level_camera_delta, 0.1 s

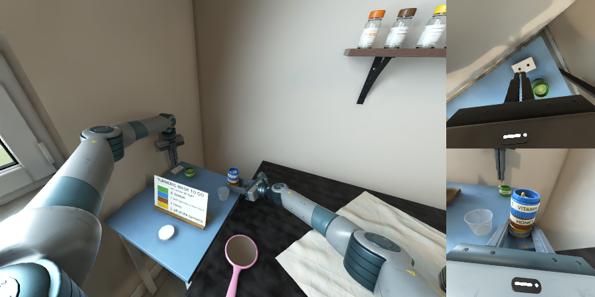R 53 597 654, -71 34 61, 65 0 76, 57. L -272 554 763, 0 100 0, 81 -1 58, 7. Base. Camera 615, 0 51 86, 100 0 0

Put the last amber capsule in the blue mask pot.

R500501500500500500490 L523480493500516501501 B500500500
